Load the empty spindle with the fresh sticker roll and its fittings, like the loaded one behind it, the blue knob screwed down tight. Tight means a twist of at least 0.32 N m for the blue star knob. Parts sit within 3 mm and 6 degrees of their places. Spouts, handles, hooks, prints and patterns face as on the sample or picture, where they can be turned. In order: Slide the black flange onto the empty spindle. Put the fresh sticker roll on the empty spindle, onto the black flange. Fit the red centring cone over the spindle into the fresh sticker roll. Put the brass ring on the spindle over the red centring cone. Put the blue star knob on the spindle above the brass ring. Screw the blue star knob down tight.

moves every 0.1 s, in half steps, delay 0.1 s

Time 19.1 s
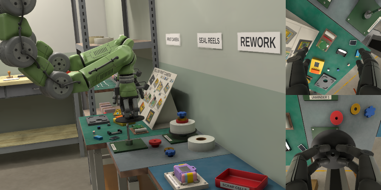C511 R480586606500600500526500403011t519486631i518514631m482515630r482483630e420540558 L477578664500600499432500427126t518574647i518426647m482426647r482574647e404528643

R484522538
R492534514503498501500
R496526501
hold
hold
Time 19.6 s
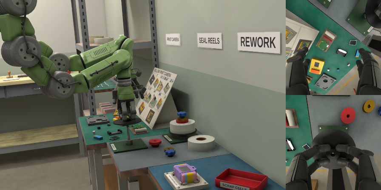C511 R477591613500600501528501404011t519486631i518514631m482515630r482483630e421541561 L477578664500600499432500427126t518574647i518426647m482426647r482574647e404528643

hold
hold
hold
R499502498
R499504498
R497506497
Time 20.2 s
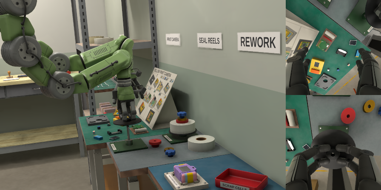C511 R477592613500600501528501404011t519486631i518514631m482515630r482483630e421541561 L477578664500600499432500427126t518574647i518426647m482426647r482574647e404528643

R497506499
R497506499
R498506501
R497506499
R497504499
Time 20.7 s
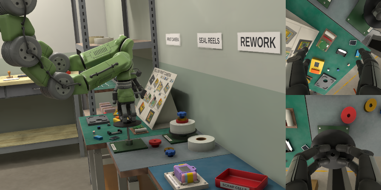C511 R477594613500600501528501404011t519486631i518514631m482515630r482483630e421541561 L477578664500600499432500427126t518574647i518426647m482426647r482574647e404528643

hold
hold
hold
R498514501
R498532501
R497548499
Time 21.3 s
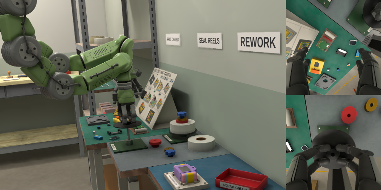C511 R477596613500600501528501404011t519486631i518514631m482515630r482483630e420542561 L477578664500600499432500427126t518574647i518426647m482426647r482574647e404528643

R497554499
R497554499
R497546499
R497532499
R497516499
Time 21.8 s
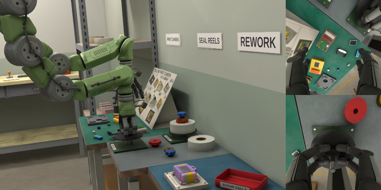C511 R477610613499600500528501404011t519486631i518514631m482515630r482484630e420544561 L477578664500600499432500427126t518574647i518426647m482426647r482574647e404528643

hold
hold
hold
Ri500489494m500490495r500511495
R498494501t500496505i500500504m500501505r500501505
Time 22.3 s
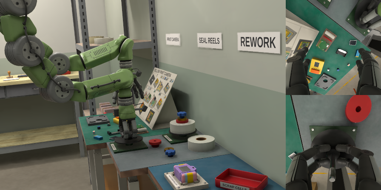C511 R477611613500600501528501404011t519486631i518514631m482515630r482484630e420544560 L477578664500600499432500427126t518574647i518426647m482426647r482574647e404528643

R498476501500500496500t500473515i500528516m500528516r500474516
R497454499502500493500t500454515i500549515m500547515r500454515
R501426497502500489500t499455508
R505408496503500486500i500528500m500527500r500473500
R521404492503500486500r500488499
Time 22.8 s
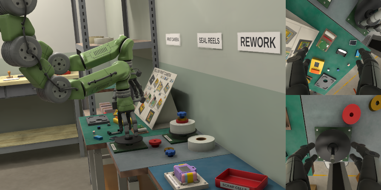C511 R478597613507600503528501404109t519436647i518561647m482561647r482439647e417544558 L477578664500600499432500427126t518574647i518426647m482426647r482574647e404528643

R542418486503500486500i500506499
R570446480503500486500t500499500
R589476475504500483500m500501500
R598502472504500483500
R602516470504500482500
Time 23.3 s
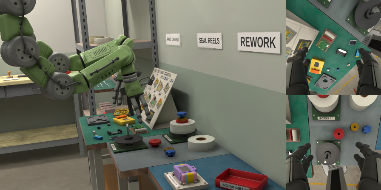C511 R496586608520598507528501404118t518433647i518567647m482567646r482433647e423541559 L477578664500600499432500427126t518574647i518426647m482426647r482574647e404528643

R601524469504500482500
R600526471506500481500
R600526471506500481500
R600526471506500481500
R602528470506500481500
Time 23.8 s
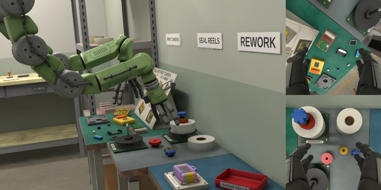C511 R523593601534593510528500404118t518433647i518567646m482567646r482433647e433540559 L477578664500600499432500427126t518574647i518426647m482426647r482574647e404528643

R600528471506500481500
R598528472506500481500
R591530475506500483500
R565530480503500486500
R540526487502500489500
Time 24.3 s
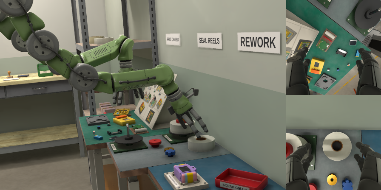C511 R547600595546588514528501404118t518433647i518567646m482567646r482433647e444535559 L477578664500600499432500427126t518574647i518426647m482426647r482574647e404528643

R516516496
R502504499
hold
hold
hold
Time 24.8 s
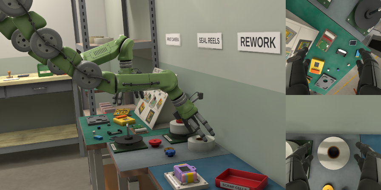C511 R550602594549586515528500404118t518433647i518567646m482567646r482433647e448533559 L477578664500600499432500427126t518574647i518426647m482426647r482574647e404528642

R496512500
R496524500
R496530500
R498528501
R496530500
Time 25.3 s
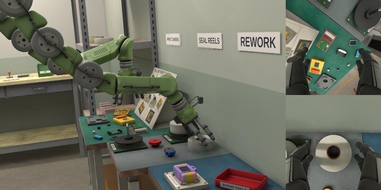C511 R550608594549586514528500404118t518433647i518567646m482567646r482433647e449533559 L477578664500600499432500427126t518574647i518426647m482426647r482574647e404528643

R496524501
R496514500
hold
hold
R496498500
Rt500504500i500497500m500496500r500503500
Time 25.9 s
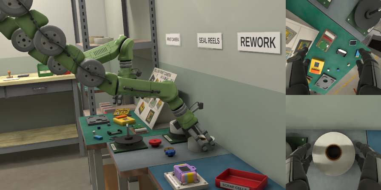C511 R550612594549586515528500404118t518433647i518567646m482567646r482433647e450532560 L477578664500600499432500427126t518574647i518426647m482426647r482574647e404528642

Rt500509500i500491500m500491500r500508500
Rt500512500i500488500m500487500r500512500
Rt500509500i500488500m500487500r500512500
Rt500506500i500489500m500499500r500512500
Rt500497501i500495501m500493501r500506501
Rt500504501i500484501m500481501r500516501
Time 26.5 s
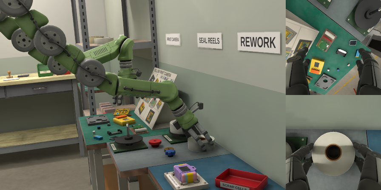C511 R550613594549586515528500404096t518444647i518556646m482558646r482443646e450532560 L477578664500600499432500427126t518574647i518426647m482426647r482574647e404528642

Rt500512502i500473500m500471500r500527500
Rt500515501i500472499m500471499r500531499
Rt500515501i500474499
Rr500531500
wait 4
R496496500
hold
hold
R496496500
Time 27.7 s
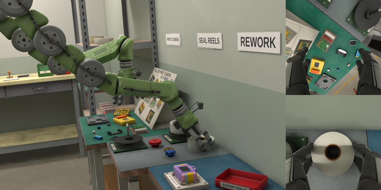C511 R550612594549586515528500404094t519443647i518554647m482555646r482443646e450532560 L477578664500600499432500427126t518574647i518426647m482426647r482574647e404528643

hold
R496492500
R493476503
R484456504
R459442511499498498500
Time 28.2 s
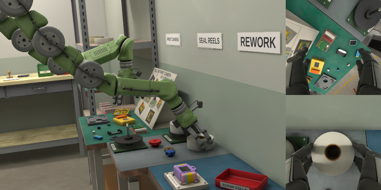C511 R549610594549586515528500404094t519443647i518554647m482555647r482443647e449533559 L477578664500600499432500427126t518574647i518426647m482426647r482574647e404528642

R430440518
R408444524500498500500
R399452527
R398460530500498500500
R396464530
